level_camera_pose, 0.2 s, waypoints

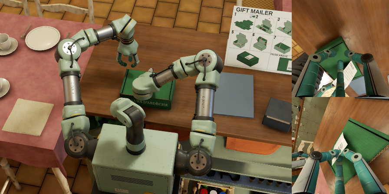R -11 1414 1201, 14 65 75, -12 76 -64, 0, tips 0 -11 144, 4 -1 146, -5 -1 146. L -112 1405 1298, 1 100 3, 18 -3 98, 25, tips 0 21 147, 18 -10 146, -17 -10 147. Base. Camera 1555, -2 79 61, 100 3 0
R497854550514565575488576436000t500500500i500500500m500500500 L472851575501600503518497598025t500500500i500500500m500500500 B500500500

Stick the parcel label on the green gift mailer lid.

R497860548513570570487571431031t500518489i468485471m532486472 L475852574501600503518497598025
